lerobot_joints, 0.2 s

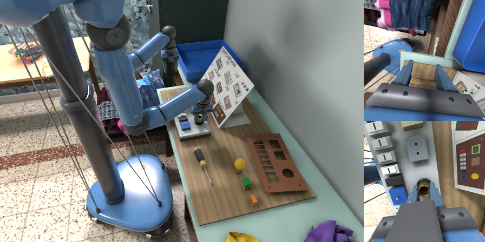R joints -17 -2 106 12 -100 -70, 403 -68 876, 0 21 -98, 100 -1 0, 28. L joints 25 -8 120 0 -113 -115, 346 338 919, 1 0 -100, 100 -1 1, 55. Torso joints 754. Base. Camera 111 -872 1681, 18 70 -69, 97 -24 0
{"right_j1.pos": -17.1, "right_j2.pos": -2.2, "right_j3.pos": 105.8, "right_j4.pos": 11.8, "right_j5.pos": -99.7, "right_j6.pos": -70.2, "right_grip.pos": 30, "left_j1.pos": 24.6, "left_j2.pos": -7.7, "left_j3.pos": 120.4, "left_j4.pos": 0.1, "left_j5.pos": -112.5, "left_j6.pos": -115.1, "left_grip.pos": 58, "t1.pos": 753.5, "forward.pos": 0.0, "left.pos": 0.0, "turn_left.pos": 0.0}

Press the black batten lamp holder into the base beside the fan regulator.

{"right_j1.pos": -17.2, "right_j2.pos": -2.3, "right_j3.pos": 105.5, "right_j4.pos": 11.8, "right_j5.pos": -99.5, "right_j6.pos": -70.1, "right_grip.pos": 1, "left_j1.pos": 24.4, "left_j2.pos": -7.4, "left_j3.pos": 120.4, "left_j4.pos": 0.0, "left_j5.pos": -113.0, "left_j6.pos": -115.0, "left_grip.pos": 58, "t1.pos": 752.0, "forward.pos": 0.0, "left.pos": 0.1, "turn_left.pos": 0.0}
